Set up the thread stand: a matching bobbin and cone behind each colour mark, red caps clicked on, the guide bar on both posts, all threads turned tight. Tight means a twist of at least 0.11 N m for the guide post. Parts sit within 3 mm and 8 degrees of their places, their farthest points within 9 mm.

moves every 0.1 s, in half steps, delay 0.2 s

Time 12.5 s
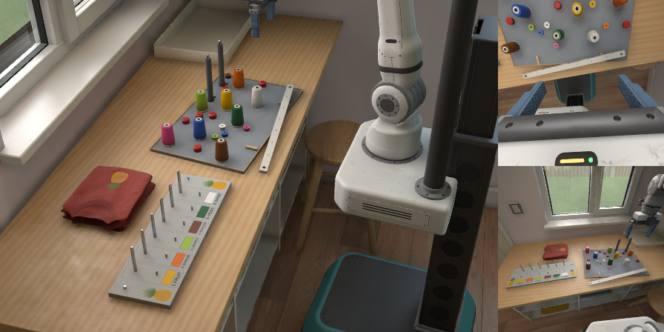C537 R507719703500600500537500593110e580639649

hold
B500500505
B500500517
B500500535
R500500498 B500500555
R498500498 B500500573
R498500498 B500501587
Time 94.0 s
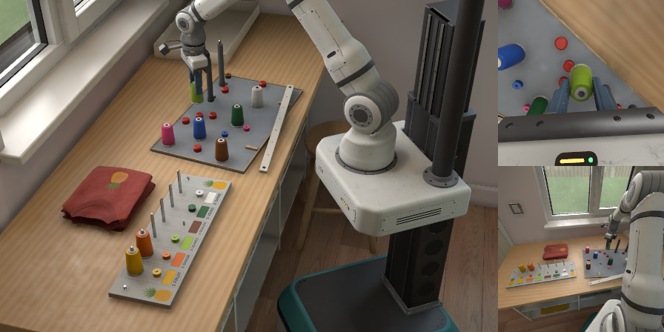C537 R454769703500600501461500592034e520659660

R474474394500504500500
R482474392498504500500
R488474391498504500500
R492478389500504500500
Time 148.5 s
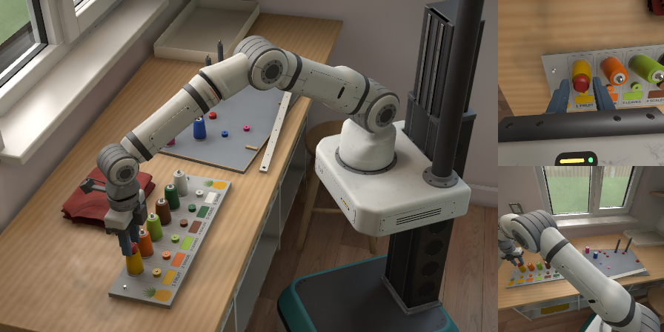C537 R430771536500600500527500596035e504681584

R509466567
R513476591
R516488605
R516496613
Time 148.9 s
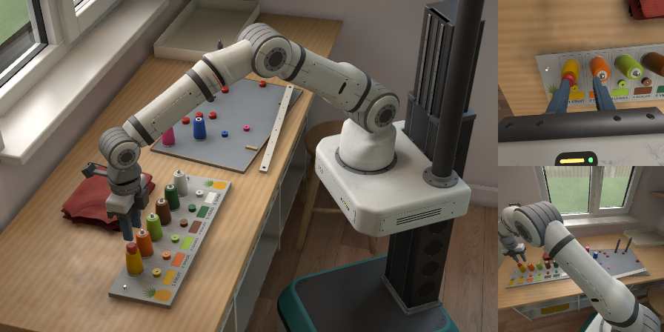C537 R431765546500600500527500596035e508672591

R516500613
R516504613
R516506613
R516506615
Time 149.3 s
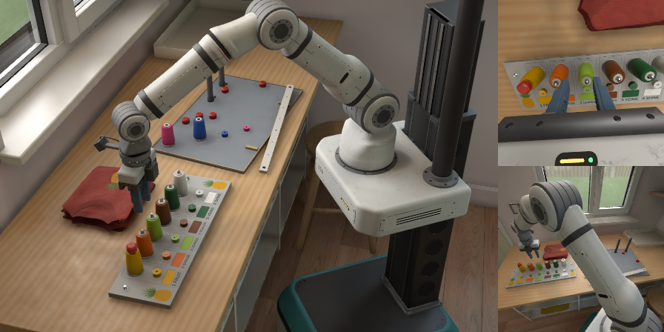C537 R435764569500600500527500596035e512663603

R516506615
R516508615
R516508615
R516506615
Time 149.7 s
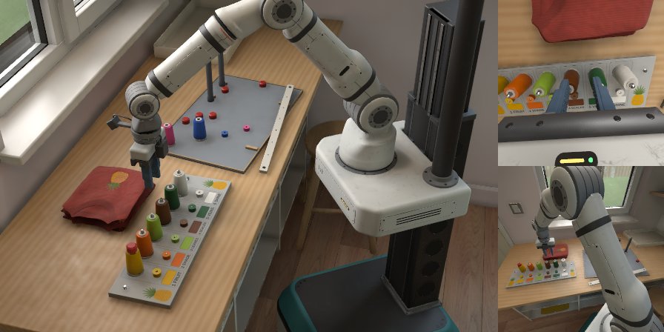C537 R438766593500600500527500596035e515657614

R516504613
R516504613
R516504613
R518502616
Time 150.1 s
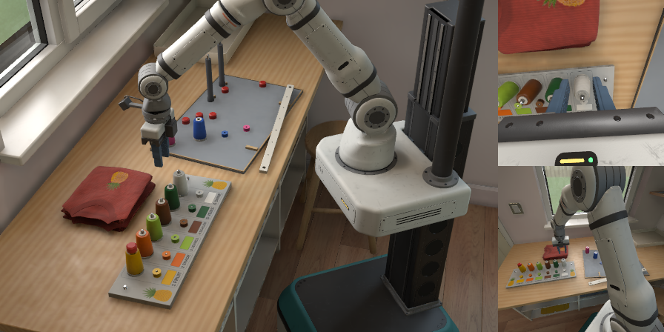C537 R441767617500600499527501596035e517655625

R520502616
R518502614
R516502613
R516504613
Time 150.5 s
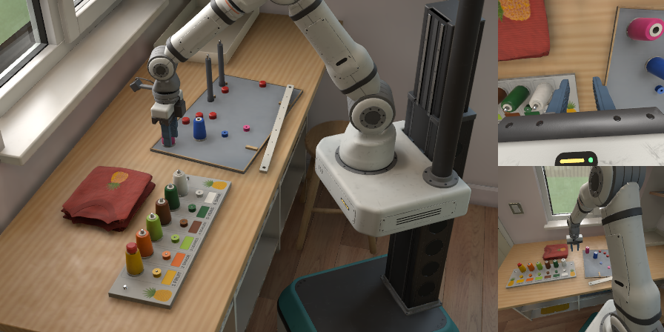C537 R445768641500600499527501596035e519654635

R516510615
R512518613
R506528611
R502538606
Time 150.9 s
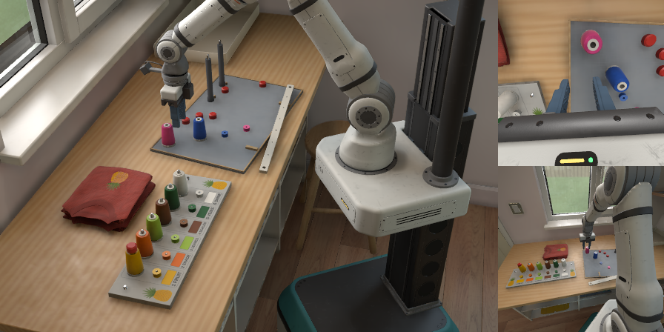C537 R448769664500600499527501596035e519655645

R499548600
R497554588
R497550570
R496540550
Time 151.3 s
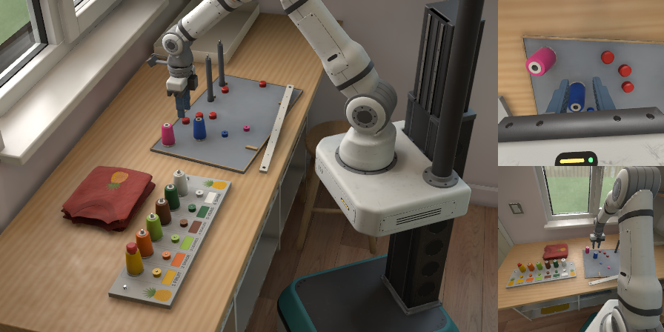C537 R448778686500600499528501596035e514663657

R498526530
hold
R500502502
hold
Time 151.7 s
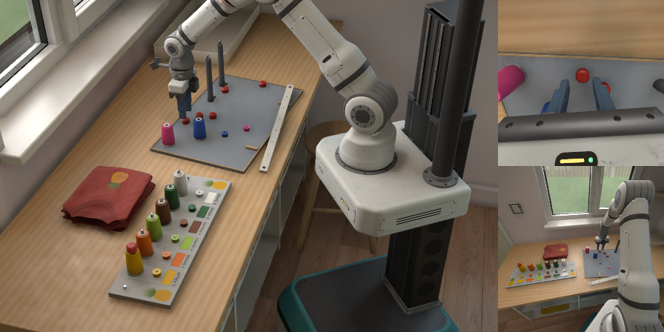C537 R447785695500600500528500596035e511667662

R500500500
hold
R500502500
R500518500
R498534500
